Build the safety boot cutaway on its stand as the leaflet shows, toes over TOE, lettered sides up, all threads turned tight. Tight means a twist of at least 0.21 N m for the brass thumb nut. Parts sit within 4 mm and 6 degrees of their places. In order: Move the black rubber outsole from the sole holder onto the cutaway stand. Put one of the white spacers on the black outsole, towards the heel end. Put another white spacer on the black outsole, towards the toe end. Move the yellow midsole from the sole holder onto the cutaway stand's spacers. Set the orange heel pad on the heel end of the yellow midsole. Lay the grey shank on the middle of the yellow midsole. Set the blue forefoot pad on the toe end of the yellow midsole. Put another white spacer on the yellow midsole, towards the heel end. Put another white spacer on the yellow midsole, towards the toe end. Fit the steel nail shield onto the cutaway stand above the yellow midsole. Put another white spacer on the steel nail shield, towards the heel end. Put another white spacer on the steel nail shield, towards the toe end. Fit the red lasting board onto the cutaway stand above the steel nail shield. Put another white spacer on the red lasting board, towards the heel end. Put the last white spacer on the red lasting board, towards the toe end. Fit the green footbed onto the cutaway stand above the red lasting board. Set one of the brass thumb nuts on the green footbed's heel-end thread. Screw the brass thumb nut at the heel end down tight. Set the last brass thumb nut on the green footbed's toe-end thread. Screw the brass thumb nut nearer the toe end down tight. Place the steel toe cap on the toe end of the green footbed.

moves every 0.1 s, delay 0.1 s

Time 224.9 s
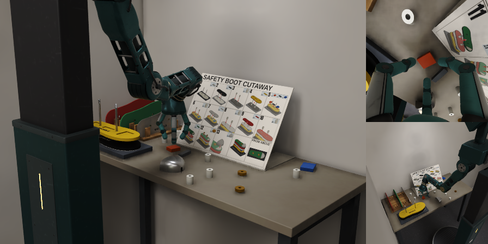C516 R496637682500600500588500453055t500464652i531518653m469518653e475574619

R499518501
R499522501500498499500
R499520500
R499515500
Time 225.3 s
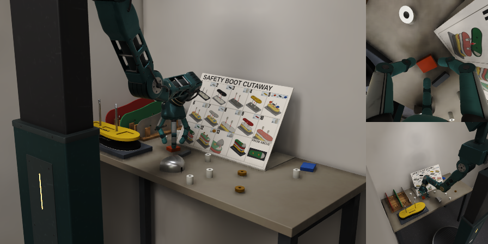C516 R496643683500600500589500455056t500464652i531518653m469518653e476574620

R500510500
R501505500
hold
hold
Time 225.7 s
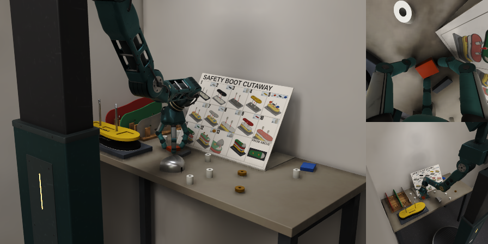C516 R496646683501600500590499456055t500464652i531518652m469518652e476573621

R500501500t500502500i498499500m502499500
R500498500t500505500i496498500m504498500
hold
Rt500505500i496498500m504498500
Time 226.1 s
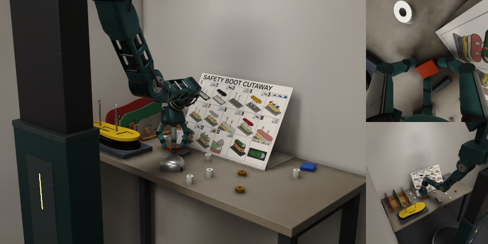C516 R496646683501600500590499456052t500466652i529517652m470517652e476574621

Rt500505500i496498500m504498500
Rt500505500i496498500m504498500
Rt500505500i496498500m504498500
Rt500502499i498499499m502499499
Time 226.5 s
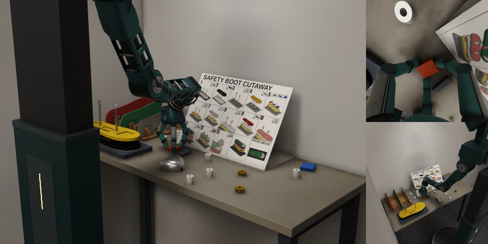C516 R496646683501600500590499456042t500472653i525514653m474515652e476574621

Rt500505498i493496497m507496497
Rt500509496i488493495m513493495
Rt500511496i487492495m514492495
hold
Ri490494496
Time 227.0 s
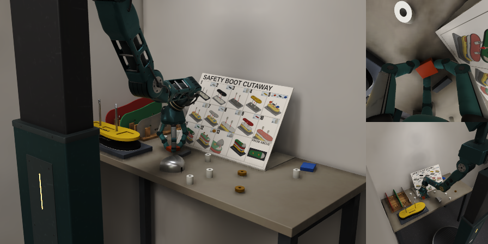C516 R496646683501600500590499456038t500473652i523513651m475514652e476574621

R500498500
R500490500
R500480500
R497474501
